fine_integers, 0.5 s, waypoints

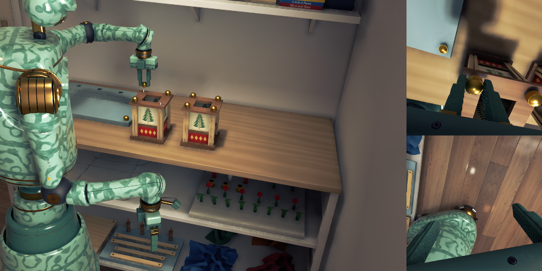R 371 -297 681, 0 0 -100, 0 -100 0, 110. L 457 320 993, 2 0 -100, 89 -46 2, 25. Base. Camera 180 -1328 1625, 29 84 -47, 95 -29 6
37058,-29674,68057,-31414,-2,7,11000,45723,32030,99289,26752,16276,212,2457,0,0,0

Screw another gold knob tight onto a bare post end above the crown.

37058,-29678,68053,-31412,-1,0,11000,45248,30926,98610,26837,16333,55,1657,-4,-2,2
